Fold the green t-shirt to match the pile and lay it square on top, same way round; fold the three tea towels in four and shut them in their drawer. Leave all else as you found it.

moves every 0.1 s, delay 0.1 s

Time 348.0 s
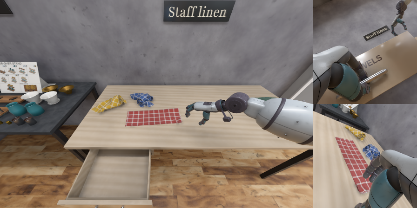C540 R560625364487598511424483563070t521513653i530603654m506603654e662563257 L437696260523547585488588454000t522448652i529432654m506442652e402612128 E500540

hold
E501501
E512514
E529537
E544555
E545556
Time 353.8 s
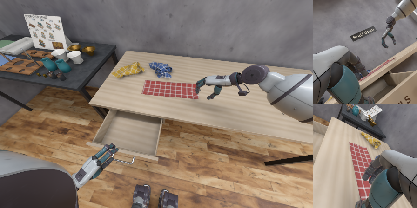C554 R572623362489599507420487558055t521521653i530596654m506596654e657567249 L443648281546567559458575448056t522480653i530404655m506404655e351570162 E511554

R483503511499493499500 L518482538494508506500
R484504511500494499500 L518485538495508506500
R483504510500494499500 L518487539496509506500
R483503511500494499500 L519488540496509506500
R483503511499494499500 L520489541496508505500
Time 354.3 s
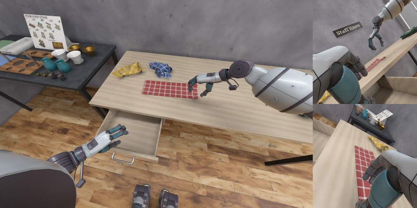C554 R563625368491599505413489548055t521521653i530596654m506596654e651570261 L453640301546578543442563449055t522480653i530404655m506404655e335573197 E511554

R485503510499495499500 L519491537496507505500
R488502508500495499500 L517493532497507504500
R490502506500496499500 L515494528497506504500
R492501504500497499500 L512495522498505503500
R494501504500498499500 L509497517499503502500
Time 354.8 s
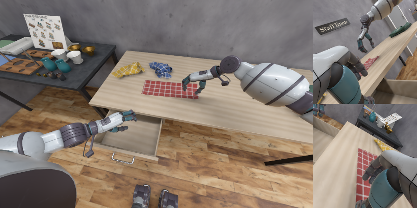C554 R556627372492600503409492540055t521521653i530596654m506596654e646572268 L463636318544584531430554453055t522480653i530404655m506404655e330570232 E511554

R494501503500498500500e496498507 L508498514499503502500
R495501502500498500500 L507498513498503502500
R496500503500498500500 L507497513498503502500e501493527
R495502503500498500500 L508498513499503502500e503497525
R495501503500498500500 L508498513499503501500e503497524
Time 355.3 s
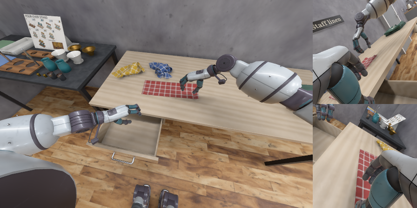C554 R553627374493600503407492536055t521521653i530596654m506596654e644572272 L467635325542587526425550456055t522480653i530404655m506404655e330567248 E511554

R495501503500498499500 L507499513499503501500
R496501503 L507499512499502502500
R496501502500499500500 L507499512499502502500
R496501502500498500500 L508499511499503502500e505505516
R496501502 L508498512499503502500e506509513
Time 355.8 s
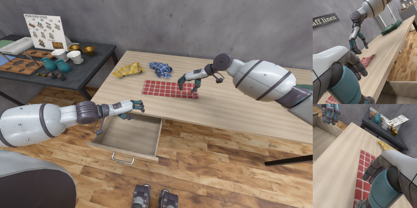C554 R551628375494600503406493533055t521521653i530596654m506596654e642572275 L471634332540589523422546458055t522480653i530404655m506404655e333567258 E511554

R494502504500498500500 L512499517499504502500e510519515
R491502505500498500500 L518498525499505503500e517535518
R489503506499497499500 L522498531498507505500e525548522
R489503507500497499500 L524497534498508506500e531547529
R489503507500497499500 L526497536499508506500e534539537
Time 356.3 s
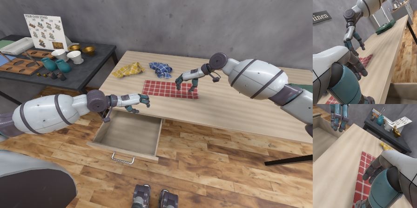C554 R546629378494600502405494529055t521521653i530596654m506596654e638573280 L480634344536592516415540465055t522480653i530404655m506404655e343586270 E511554

R489504506500497500500 L527497537499508505500
R489502507500497500500 L527497537499508505500
R490502507500498499500 L527497537499508506500
R489503506500497499500 L527498537498508506500
R490504506500497500500 L527498537499508506500
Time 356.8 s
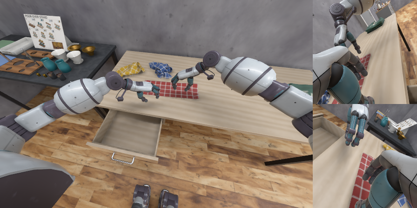C554 R540631381496600501403495524055t521521653i530596654m506596654e632574285 L494632363528595509407530479055t522480653i530404655m506404655e365599292 E511554

R490503506500497500500 L527498537499508506500
R490504505500497499500 L527498536499508506500
R490504505500497499500 L526498536499508506500
R489505505500497500500 L526499536499508506500
R487504505500497500500e489499510 L528499537499507506500
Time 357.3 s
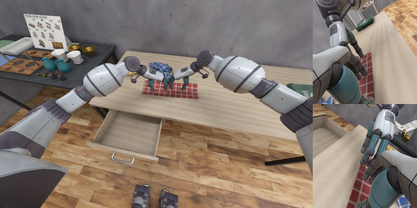C554 R536633384496600500402496520052t521521653i530594654m504593654e627576290 L507632382519598502402519493052t522480653i530404655m507410654e388601313 E511554

R479505500501495499500m502506501 L534501539499506507500m498489500
R471505496502491497500i501504501m504511502 L539502543499505509500m498482501
R500500500500500500500m506516502 L500500500500500500500t500496500i498499500m496478502
Ri502509501m509520502 Li498495500m494475503
Ri501506500m506513500 Li499498500m494480501
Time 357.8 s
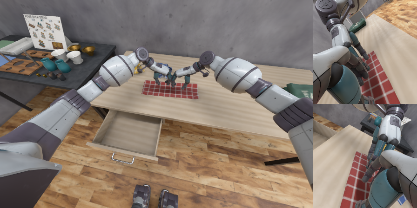C554 R539636389485599493406488533055t521520653i530595655m505596655e625579288 L510632391522597504403522506049t522478653i530409655m508408654e394602315 E511554

Ri500502500m501501500 Lm498496501
Ri500501499m501500499 Li501500500
Rm501499499 Lm497494502 E499499
Rm502500499 E487487
Ri500503500m503501500 E471471
